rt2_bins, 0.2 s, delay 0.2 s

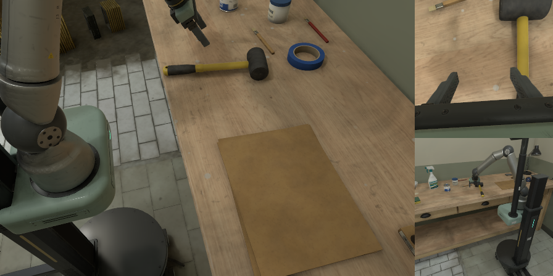R 474 328 966, 49 -7 -87, -15 -99 0, 85. Base. Camera 286 -481 1494, 14 60 -78, 97 -25 -2

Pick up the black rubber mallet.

0 138 105 122 128 128 123 58 128 128 128
